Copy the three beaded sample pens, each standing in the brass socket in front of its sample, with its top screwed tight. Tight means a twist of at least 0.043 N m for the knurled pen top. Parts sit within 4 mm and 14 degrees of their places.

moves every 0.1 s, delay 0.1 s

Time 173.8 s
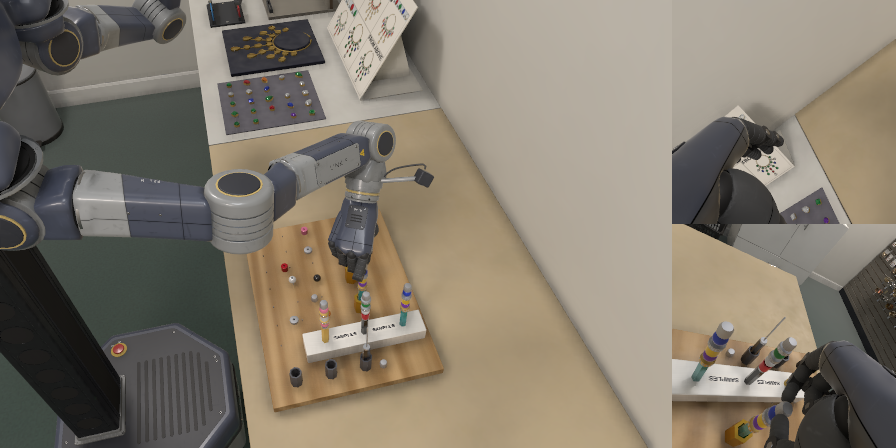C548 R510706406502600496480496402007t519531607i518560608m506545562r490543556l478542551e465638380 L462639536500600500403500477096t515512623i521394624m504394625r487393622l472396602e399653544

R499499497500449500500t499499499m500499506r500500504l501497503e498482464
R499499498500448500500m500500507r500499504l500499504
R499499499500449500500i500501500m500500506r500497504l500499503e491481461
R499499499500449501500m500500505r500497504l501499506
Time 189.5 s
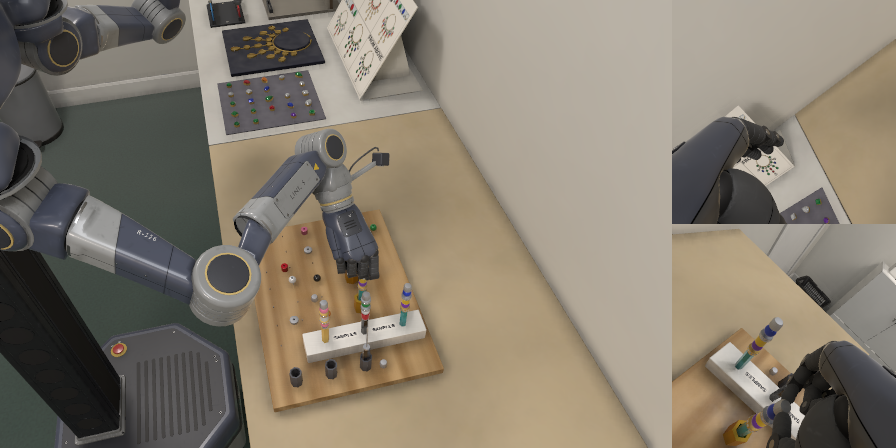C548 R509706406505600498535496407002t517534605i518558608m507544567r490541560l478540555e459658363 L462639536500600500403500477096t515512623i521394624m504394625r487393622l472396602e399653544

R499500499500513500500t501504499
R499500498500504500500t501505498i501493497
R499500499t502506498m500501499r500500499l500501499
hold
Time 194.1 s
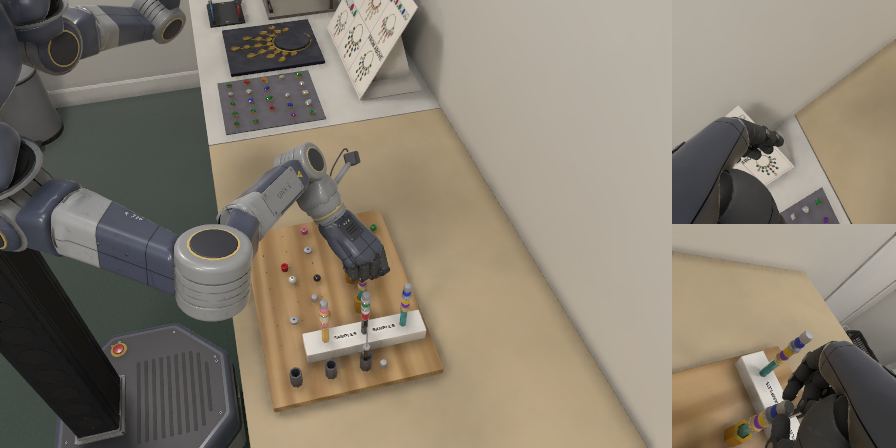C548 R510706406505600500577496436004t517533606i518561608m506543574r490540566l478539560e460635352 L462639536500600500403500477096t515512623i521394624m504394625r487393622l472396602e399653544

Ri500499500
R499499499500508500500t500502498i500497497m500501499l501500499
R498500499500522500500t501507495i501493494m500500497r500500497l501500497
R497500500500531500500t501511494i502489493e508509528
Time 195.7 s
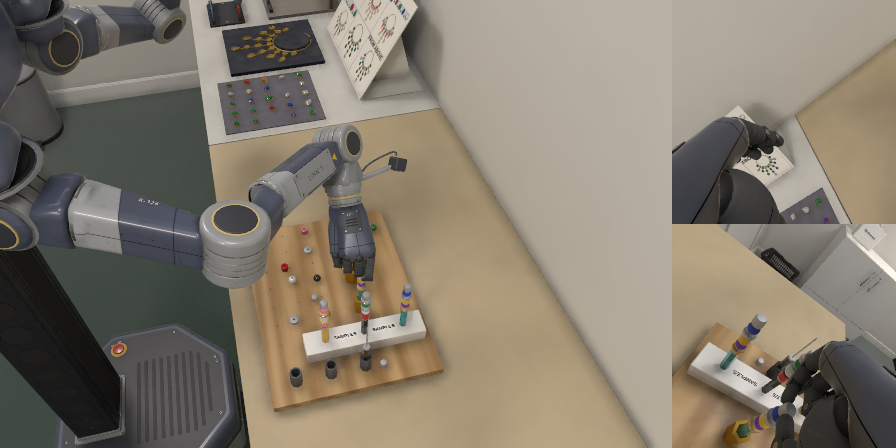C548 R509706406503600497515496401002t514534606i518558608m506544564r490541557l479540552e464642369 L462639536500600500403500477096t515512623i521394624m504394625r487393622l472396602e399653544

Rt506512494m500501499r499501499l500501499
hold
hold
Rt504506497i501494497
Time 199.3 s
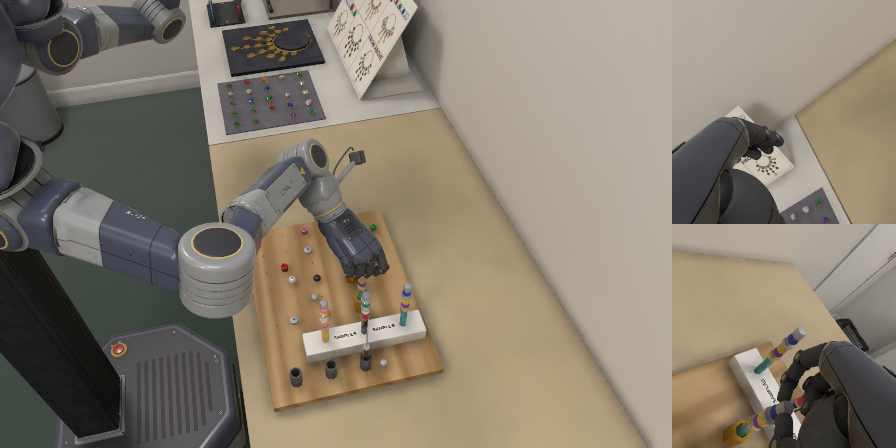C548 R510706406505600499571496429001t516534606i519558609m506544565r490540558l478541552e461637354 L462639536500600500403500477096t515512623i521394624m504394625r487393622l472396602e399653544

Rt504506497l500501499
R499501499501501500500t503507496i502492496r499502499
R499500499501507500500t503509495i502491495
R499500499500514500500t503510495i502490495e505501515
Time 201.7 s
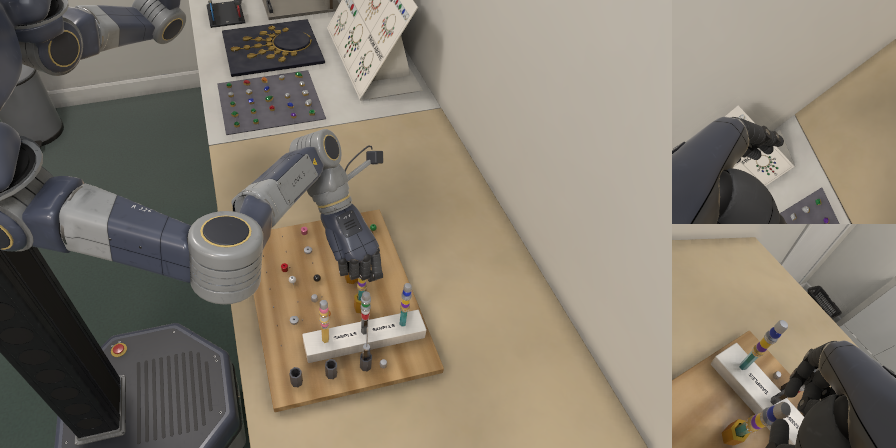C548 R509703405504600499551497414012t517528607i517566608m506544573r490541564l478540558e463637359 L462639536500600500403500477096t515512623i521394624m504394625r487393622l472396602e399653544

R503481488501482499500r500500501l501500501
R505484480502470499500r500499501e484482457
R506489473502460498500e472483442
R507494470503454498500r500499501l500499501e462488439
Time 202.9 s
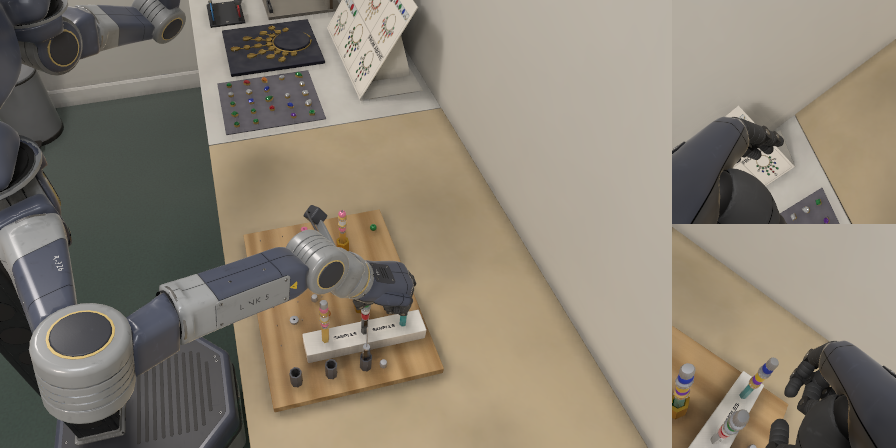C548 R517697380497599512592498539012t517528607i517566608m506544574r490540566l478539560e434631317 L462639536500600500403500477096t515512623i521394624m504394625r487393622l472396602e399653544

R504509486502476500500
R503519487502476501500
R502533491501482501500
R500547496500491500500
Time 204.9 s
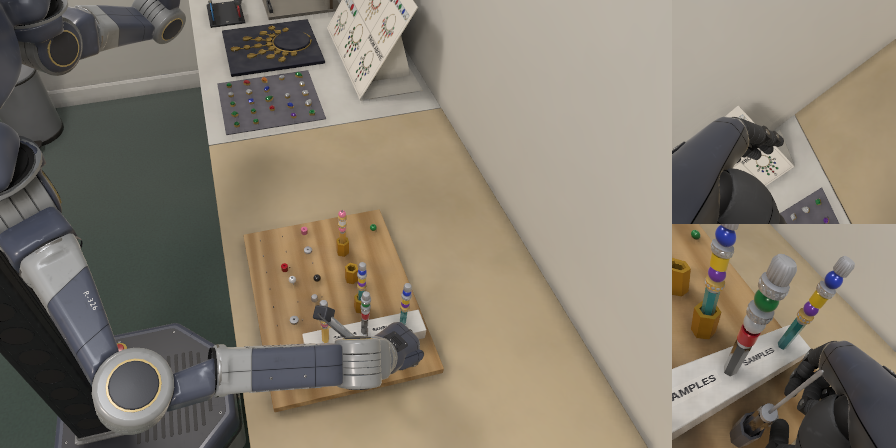C548 R519731375492599513573497568012t517528607i517566608m506544574r490540566l478539560e435661326 L462639536500600500403500477096t515512623i521394624m504394625r487393622l472396602e399653544

R499508501
R499513501501499499500
R499516500
R499513500500500500500
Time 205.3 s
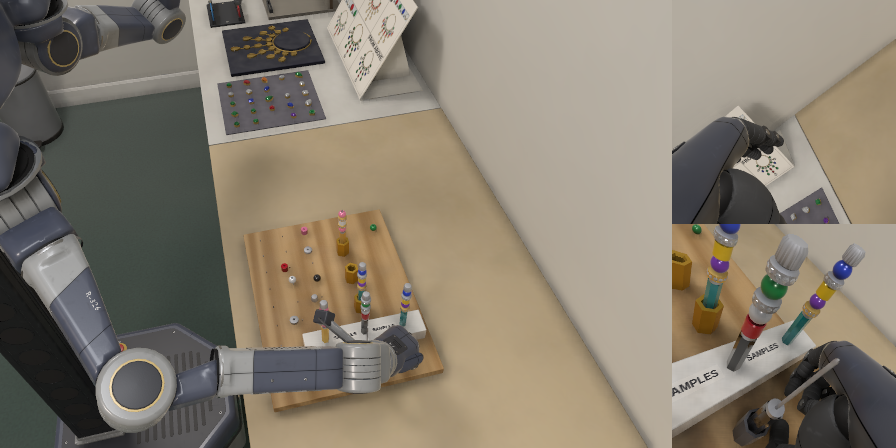C548 R520735375492599514573497569012t517528607i517566608m506544574r490540566l478539560e435663327 L462639536500600500403500477096t515512623i521394624m504394625r487393622l472396602e399653544

R499508500
R499504500
hold
hold
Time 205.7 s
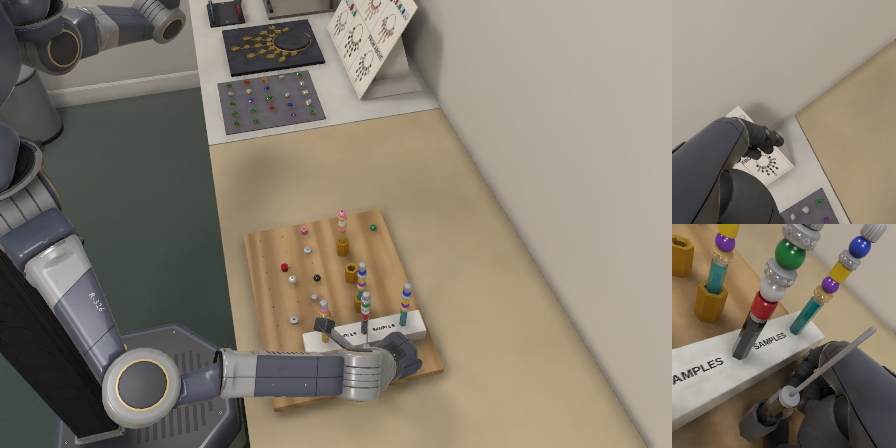C548 R519739375492599514573497569012t517528606i517566608m506544574r490540566l478539560e435666329 L462639536500600500403500477096t515512623i521394624m504394625r487393622l472396602e399653544

hold
Rt500505500i500495500
hold
hold
Ri500495500
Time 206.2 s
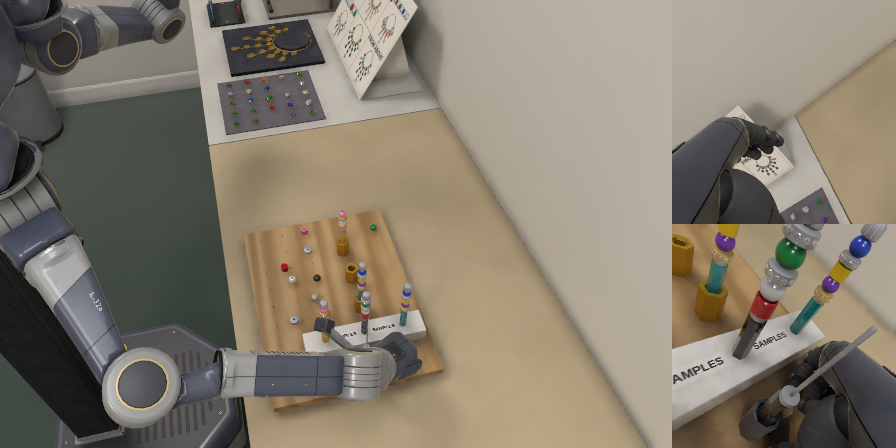C548 R519739375492599513573497569006t517532606i518562608m506544574r490540566l478539560e435666329 L462639536500600500403500477096t515512623i521394624m504394625r487393622l472396602e399653544

Ri500495500
Rt500501500i501495500
Rt500498500i500499499
Rt500501499i500498498m500500498r500501498l501501498
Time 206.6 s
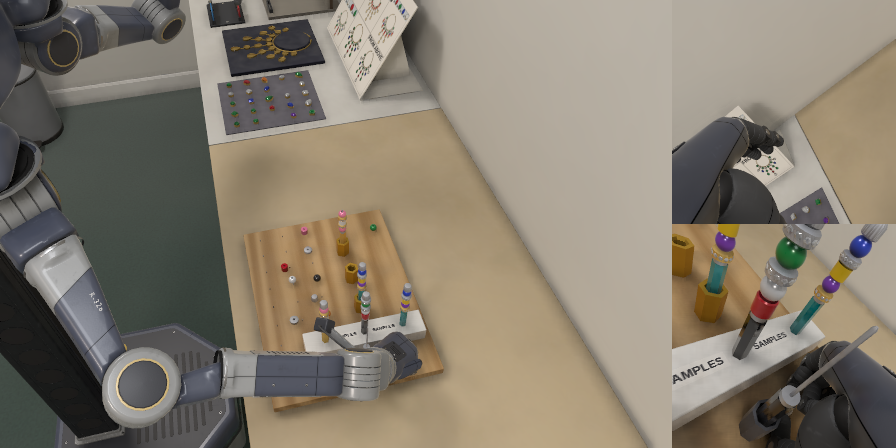C548 R520739375492599513573497569003t517533606i518558608m506544574r490540566l478539560e436666329 L462639536500600500403500477096t515512623i521394624m504394625r487393622l472396602e399653544

Rt500502499i500498498m500500497r500500497
Rt501504499i501497499m500500497l501500497
R499497500i501496499m500500497r500500497l501500497
R499493500m500500497r500500497
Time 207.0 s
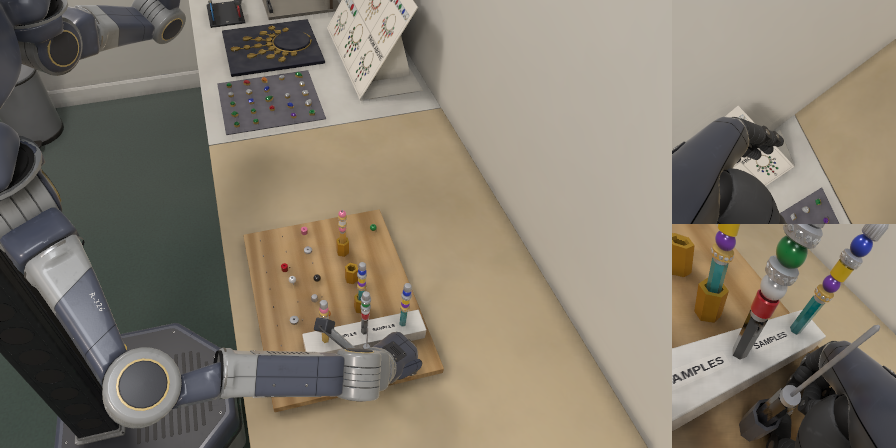C548 R520739375492599513573497569003t518533605i518559607m507544571r490540564l479539558e435666329 L462639536500600500403500477096t515512623i521394624m504394625r487393622l472396602e399653544

R499485500t500503499m500500497r500500497l500500498
R499475500m500500497r500500497l500500498e501485491
R499464500t500502499m500500497e501478488
R499451500t500501500i500497499r500501499l500501499e500474487
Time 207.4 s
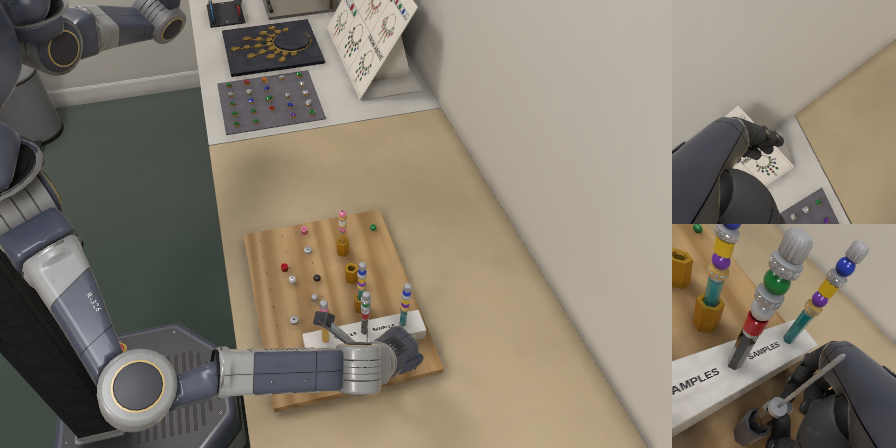C548 R520733375492599513573497569002t518534606i519558608m507544568r490540560l479539555e435662327 L462639536500600500403500477096t515512623i521394624m504394625r487393622l472396602e399653544

R498443500m500501500r500502500e500470487
R498441500m500500501e502468489
R498447505500497500500t500502499l500500501e503473494
R496458513500493500500e509480501
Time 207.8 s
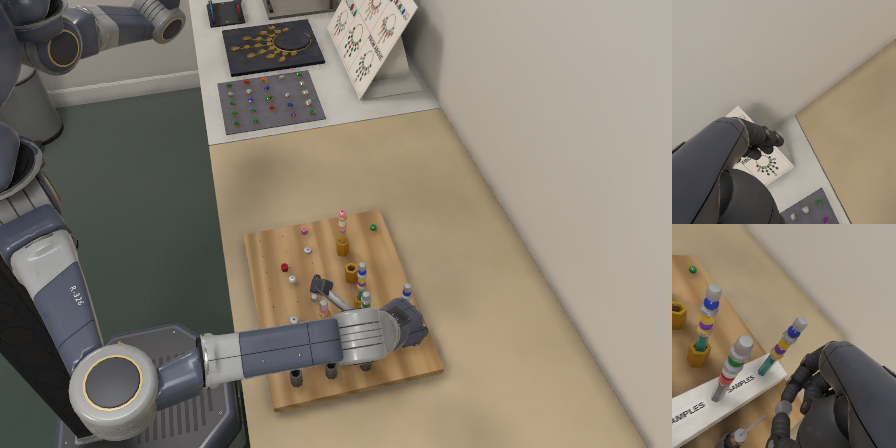C548 R519709375492599513573497569003t518533607i518558608m507544567r490541560l479540554e435649320 L462639536500600500403500477096t515512623i521394624m504394625r487393622l472396602e399653544

R493473525500485501500e514490509
R490488539500476501500m500500501e521498518
R488497549500470500500e528503527
R485501557500466500500r500500501e533505536
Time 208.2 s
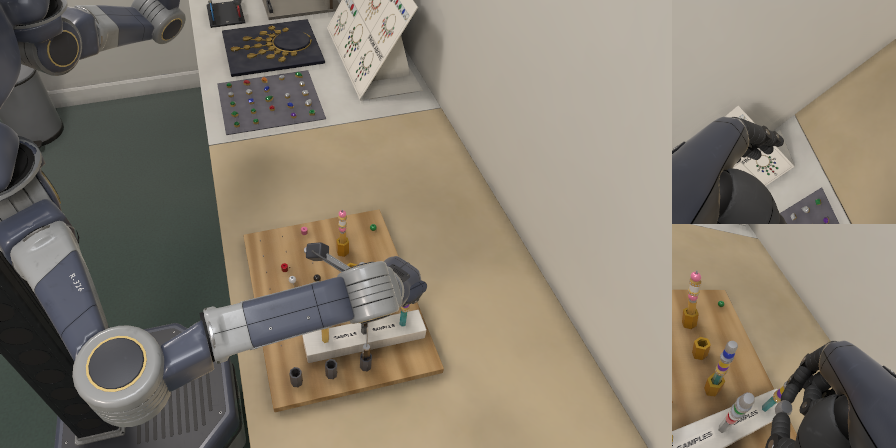C548 R516696386489599511555497583003t518533606i518558608m507544567r490542560l478540554e440644324 L462639536500600500403500477096t515512623i521394624m504394625r487393622l472396602e399653544

R484503560500464500500e535503544
R483503560500463500500e535502552
R483502561500463500500e533499560
R483503561500464500500e529497568
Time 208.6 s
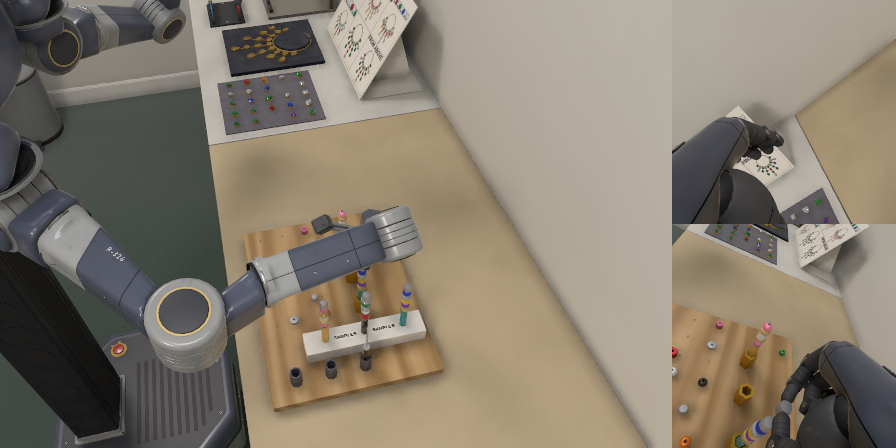C548 R509698411485599503503497600003t518533606i518558608m507544568r490542561l478540555e455645342 L462639536500600500403500477096t515512623i521394624m504394625r487393622l472396602e399653544

R484503556500466500500e522497573
R486502550500469500500r500500499e513496575
R488501538500476500500t500504498i501495498m500500499l501500499e506495565
R491500525500485500500t500503498i501496498m500500498r500500498e501496548
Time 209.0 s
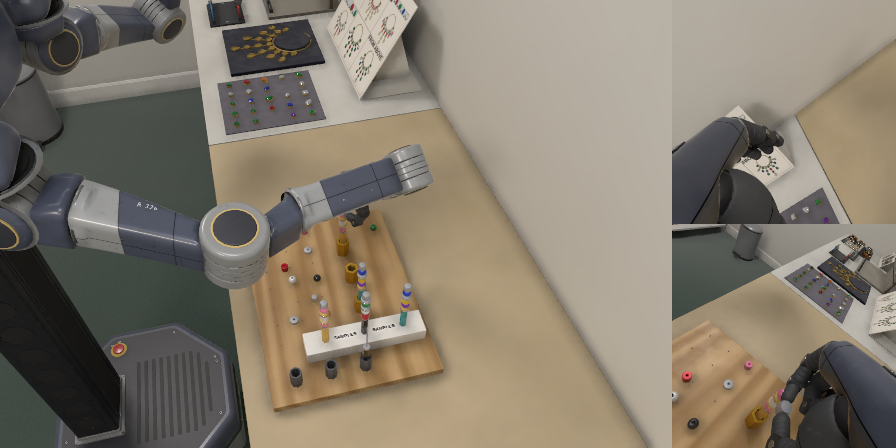C548 R502699438485599494448497586003t518533606i518558608m507544568r490542560l478540555e464643379 L462639536500600500403500477096t515512623i521394624m504394625r487393622l472396602e399653544

R495500512500492500500t500504498i501495498l500501499e498497529
Rt500502499i500497499e498499514
Rm500500501r500500501
R498500498l501499501
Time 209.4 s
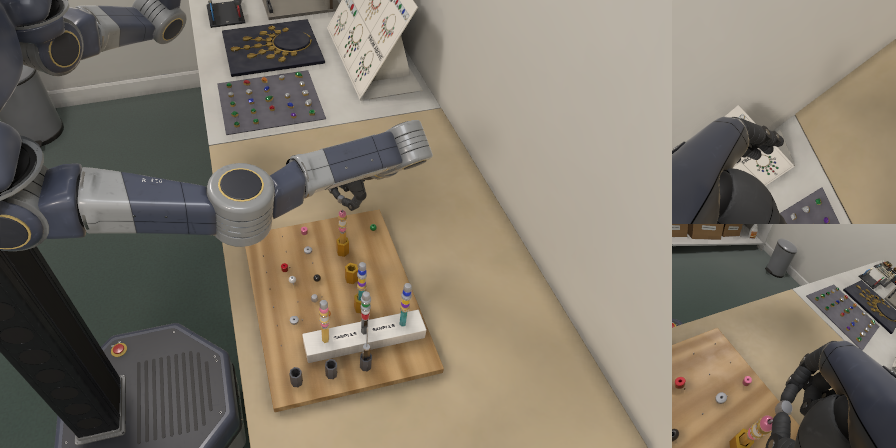C548 R500699444486599493439497580002t518534606i518558608m507544566r490542559l478541553e464642386 L462639536500600500403500477096t515512623i521394624m504394625r487393622l472396602e399653544

Rm500500502
R499502499
R500507498
R500510498
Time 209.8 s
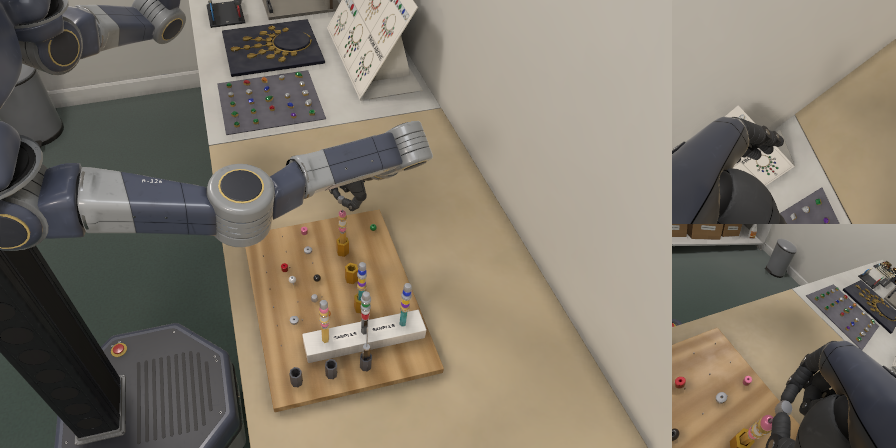C548 R501700443486599493440497580002t518533606i518558609m507544568r490542560l479540554e464642387 L462639536500600500403500477096t515512623i521394624m504394625r487393622l472396602e399653544

R499511498
R498509498
R498506498500500499500
R499503499
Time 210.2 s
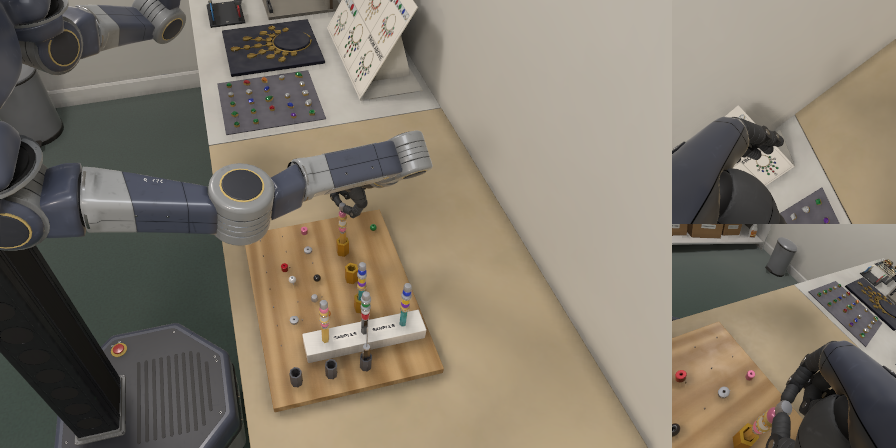C548 R501705443486599493440497580002t518533606i518558609m507544568r490542560l479540554e463645389 L462639536500600500403500477096t515512623i521394624m504394625r487393622l472396602e399653544

R499502498
R498502498
hold
Ri501496498
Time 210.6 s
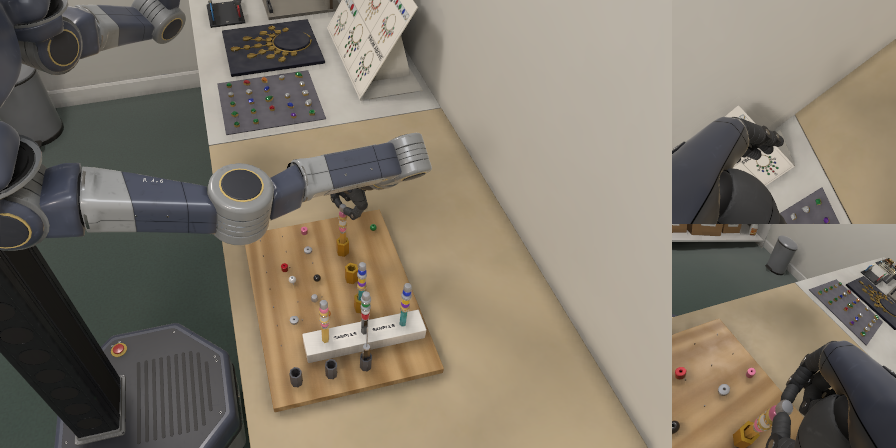C548 R501706443486599493440497580002t518534606i518558608m507544568r490542560l479540554e463645389 L461639536500600500403500477096t515512623i521394624m504394625r487393622l472396602e399653544

Rt500503499m500500499
Rr500500499l500501499
R498502498500506500500t500504499i501495498m500501498r499501498
R498502498500517500500m500500497r500501497l500501498
R499502497500526500500m500500497e500507452
R499502497501534500500m500501497r500501498l500501498
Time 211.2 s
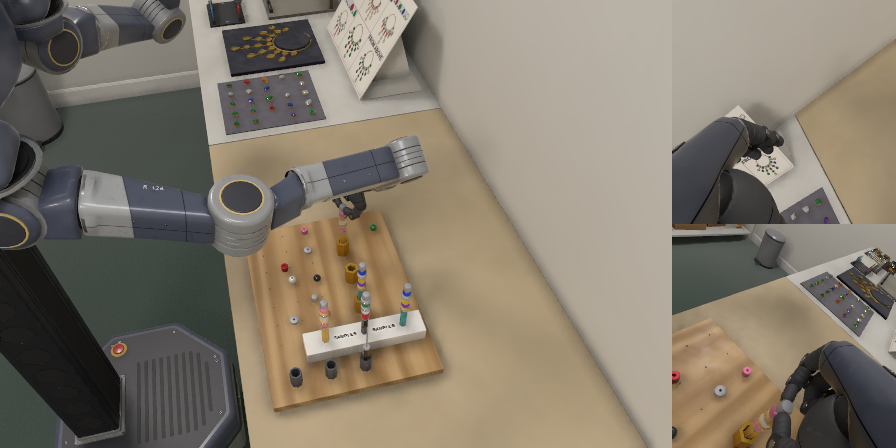C548 R501706443486599494449498586002t518534606i519558608m507544566r490542558l479541553e463647382 L462639536500600500403500477096t515512623i521394624m504394625r487393622l472396602e399653544

R499501497501540500500
R498501497501542500500e488503449
R498501498501540500500e489492458
R498501499501538500500e493483470
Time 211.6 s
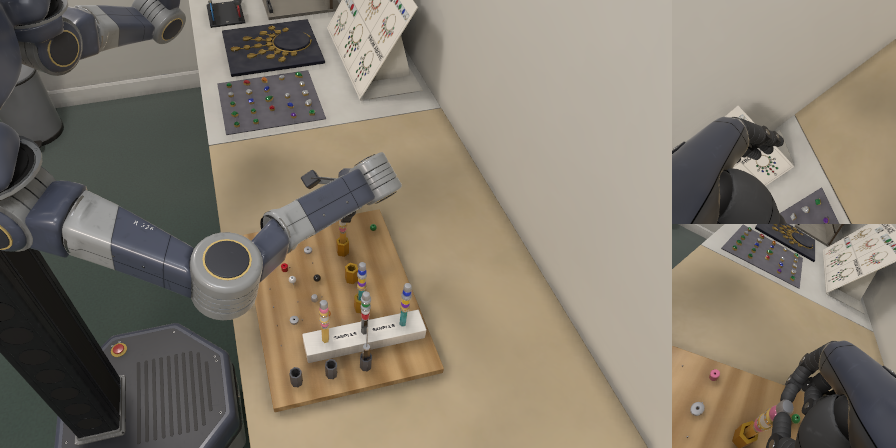C548 R501706443485599503504498600003t517534606i519558608m507545563r490543557l478542551e460648358 L462639536500600500403500477096t515512623i521394624m504394625r487393622l472396602e399653544

R498502499501535500500
R498502498501529500500e499474489
R498502498501524500500
R498502498500522500500e504465506 Le500500500
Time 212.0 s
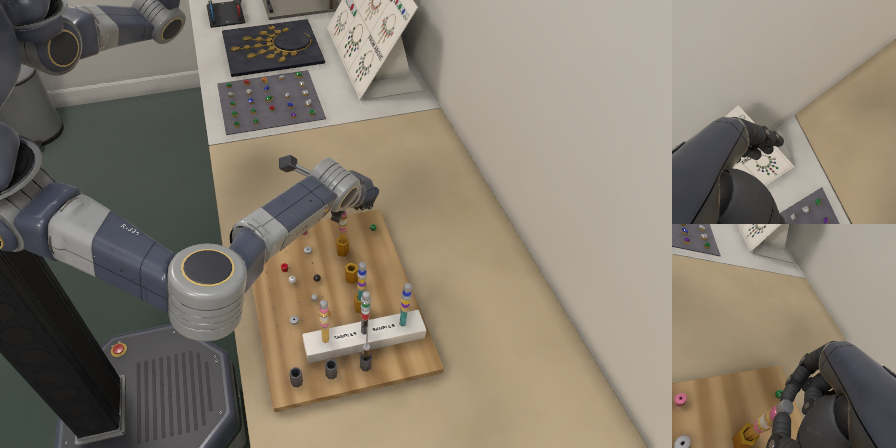C548 R502706443489599511553497585003t517534606i519558608m507545563r490543557l478542551e458638348 L461639536500600500403500477096t515512623i521394624m504394625r487393622l472396602e399653544

R498502498500522500500
R497502499500523500500e504473513
R497502499500524501500
R498502499500525501500
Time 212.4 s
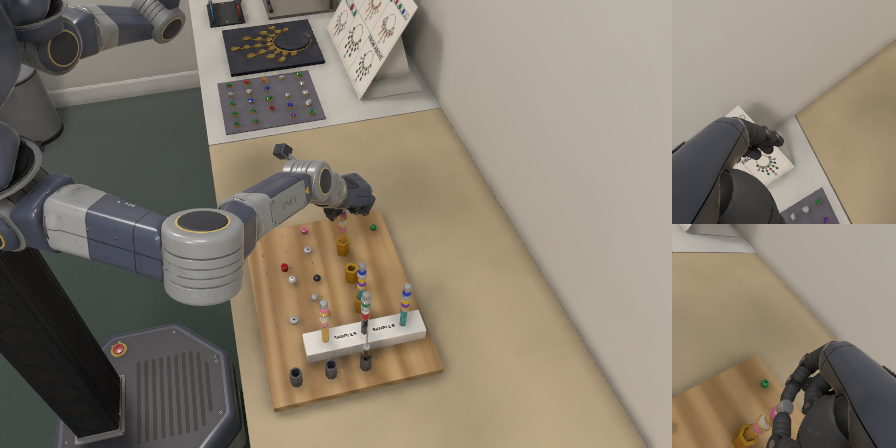C548 R502706443493599514578496562003t517534606i519558608m507545563r490543557l478542551e460624351 L462639536500600500403500477096t515512623i521394624m504394625r487393622l472396602e399653544

R498501498500526500500e504509509
R498501498500527499500
R498501499500537500500e508513522
R497501499500549500500e512515539
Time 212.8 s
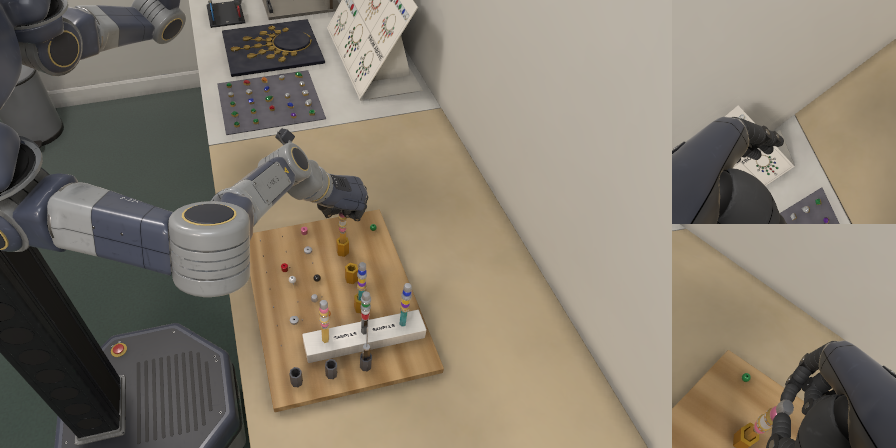C548 R502706443499599516596496528003t517534606i519558608m507545563r490543557l478542551e461627355 L462639536500600500403500477096t515512623i521394624m504394625r487393622l472396602e399653544

R497501500500555500500e511516553
R497501500500557500500
R497501500500557500500e502519558
R497501500499557500500
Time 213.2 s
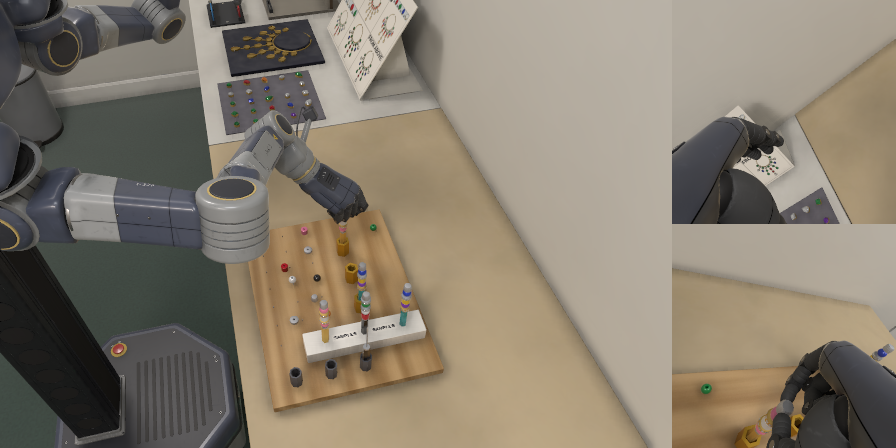C548 R502706442511599513587497451003t517533607i519558608m507545563r490543557l478542551e465634374 L462639536500600500403500477096t515512623i521394624m504394625r487393622l472396602e399653544

R496501500499555500500e492517555
R496501500500553500500t501505497r500500499e489513552
R497501499500547500500e487511546
R497501499500539500500
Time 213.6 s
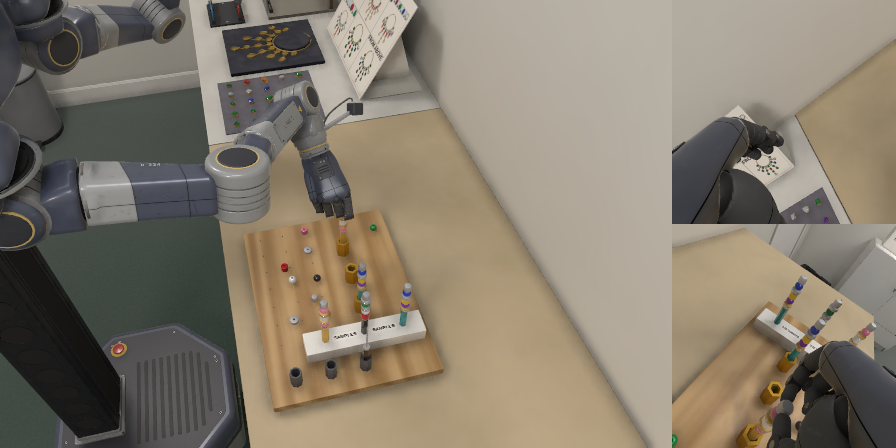C548 R501706442517599501522497402003t517533606i519558608m507545563r490543556l478542551e462641398 L462639536500600500403500477096t515512623i521394624m504394625r487393622l472396602e399653544

R497501499500526500500
R497501498500512500500
hold
hold
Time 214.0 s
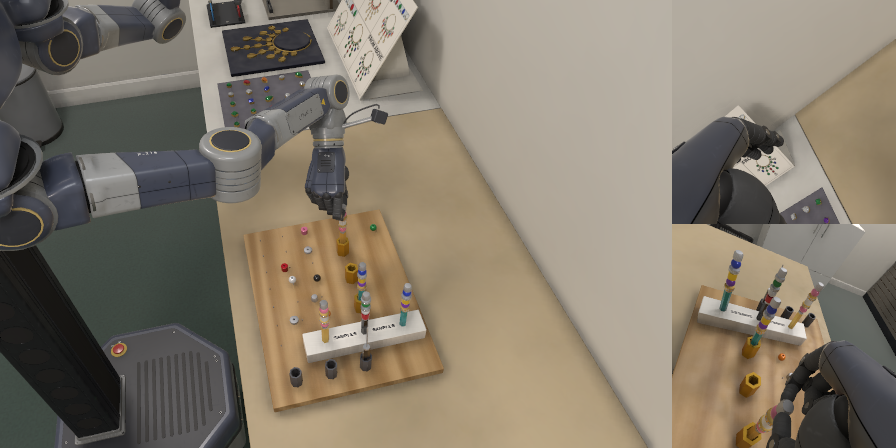C548 R501706442516599494481497402003t517534606i519558608m507545563r490543556l478542551e458643409 L462639536500600500403500477096t515512623i521394624m504394625r487393622l472396602e399653544

Rt501504498
R499501499500499501500t501502499i500498499
R499501499500497501500t500499500i500500501
R499500498500485500500t500498500i500501500
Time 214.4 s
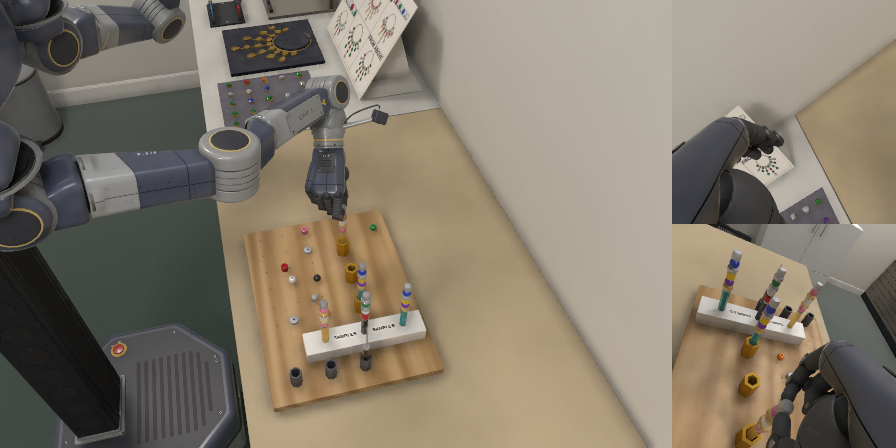C548 R501706442515599494482497402003t518534606i519558608m507545563r490543556l478542551e457643409 L462639536500600500403500477096t515512623i521394624m504394625r487393622l472396602e399653544

R500500497500472499500t500496501i500503500
R500500497500460500500t500496500i500504499e513489465
R500499497500452500500t499495501i499506500m500499503r500499502l500499502
R500498497500448500500t499499500m500498507r500499504l501498503
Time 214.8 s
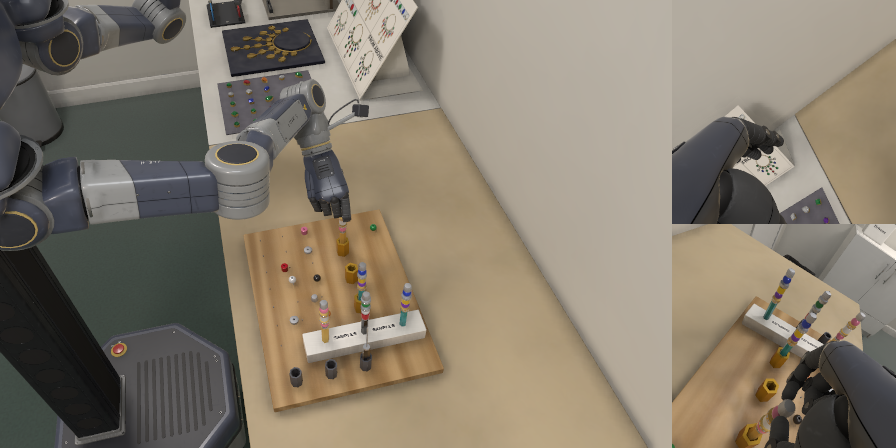C548 R501707442517599502530496405009t518529606i519562608m507545563r490543556l478542551e462641398 L462639536500600500403500477096t515512623i521394624m504394625r487393622l472396602e399653544

R500499498500446500500m500498507r500497505l501498506e506485448
R500499499500445500500m500499507r500499506l500500504e502481447
R500499499500445500500m500500505l500500503e498481446
R500499499500444501500r500501503l500500502
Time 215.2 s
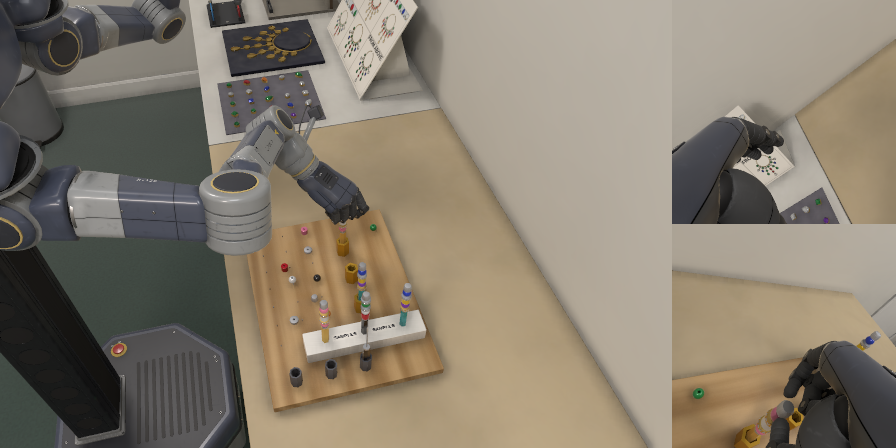C548 R501706442510599513591496459010t517529607i518565608m507543571r490540562l478540556e465634375 L462639536500600500403500477096t515512623i521394624m504394625r487393622l472396602e399653544

R500499500500445501500r500500502e489488451
R500498499501455500500r500500502
R501498500501467500500l500500501e493488480
R501499501501473500500r500499501e497482495
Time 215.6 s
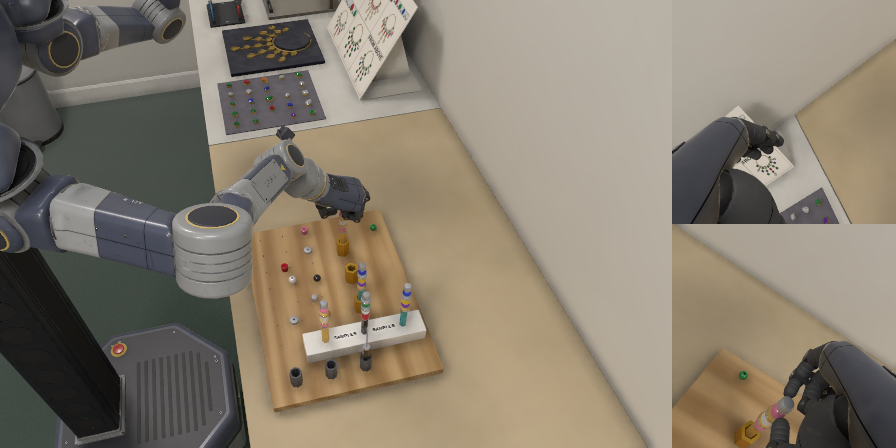C548 R501706442498599515595497532010t517529607i518565608m507543574r490541565l479540558e461628355 L462639536500600500403500477096t515512623i521394624m504394625r487393622l472396602e399653544

R501499501501475500500
R500498500501476500500l500499501
R501498499500478500500
R501498500500479499500
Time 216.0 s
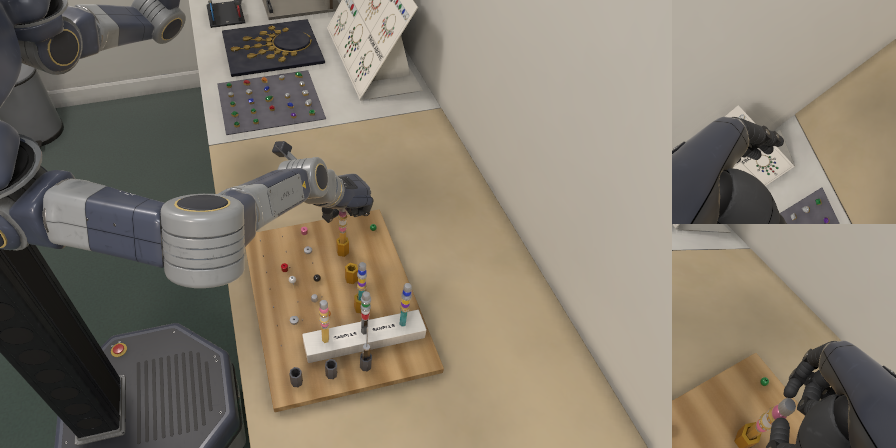C548 R501706443492599514576497565010t517529607i518565608m507543574r490540566l478539559e460621353 L462639536500600500403500477096t515512623i521394624m504394625r487393622l472396602e399653544

R499499501501479500500e497542486 Le501500500
R499499500500479500500l501500500e495552489
R499499499500478500500e495549497
R499499501500471499500e497550511
